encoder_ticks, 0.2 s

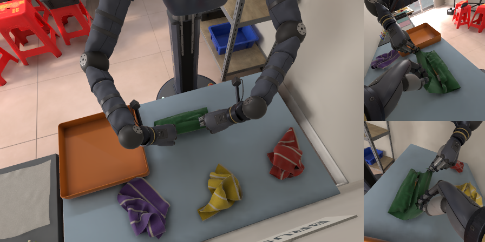R joints 40 40 -41 72 91 -91 -60, 485 -252 94, -34 0 -94, 12 99 -5, 0, tips 15 37 125, 25 49 125, 8 50 126, -10 43 56, -22 42 51. L joints 59 8 -73 60 97 -69 -44, 488 -75 98, -34 0 -94, 0 100 0, 0, tips 19 -53 122, 23 -69 125, 6 -55 124, -10 -43 56, -22 -42 50. Torso joints 765. Base. Camera 829 -262 847, -44 10 -89, 28 96 -3
2506,2502,1585,2865,3086,1016,1366,0,15,37,125,25,49,125,8,50,126,-10,43,56,-22,42,51,2716,2138,1215,2730,3156,1261,1553,0,19,-53,122,23,-69,125,6,-55,124,-10,-43,56,-22,-42,50,765,0,0,2048

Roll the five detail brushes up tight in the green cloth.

2510,2490,1584,2844,3069,1038,1338,0,17,55,119,21,41,122,6,41,122,-10,43,56,-22,42,50,2715,2129,1215,2704,3143,1275,1524,0,17,-60,118,23,-66,124,5,-50,122,-11,-43,55,-21,-41,51,765,0,0,2048
